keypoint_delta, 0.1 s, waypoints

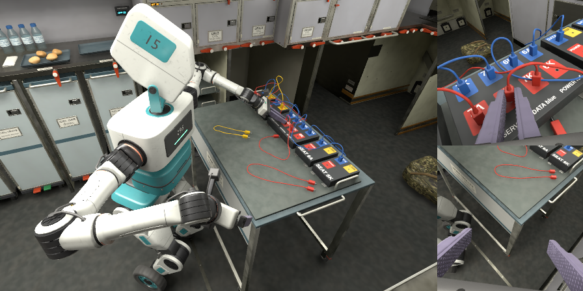R 34 662 485, 30 78 55, 88 0 -48, 128. L 374 847 1233, 83 55 -11, -13 0 -99, 15. Base. Camera 1728, 1 64 77, 100 -1 0

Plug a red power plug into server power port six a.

R501500501500500499500500499 L501533501494512516490512486 B500500500
